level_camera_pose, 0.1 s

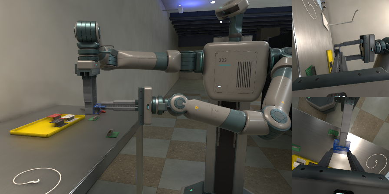R -191 158 691, 0 100 0, 4 0 -100, 59. L -145 146 692, -100 -1 -4, 1 -100 0, 1. Camera 274, 0 17 99, 100 0 0
R452539423500600500504500400059 L464537423400499496501400500001

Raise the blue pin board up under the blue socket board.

R452539423500600500504500400047 L464536423400500496500400500020
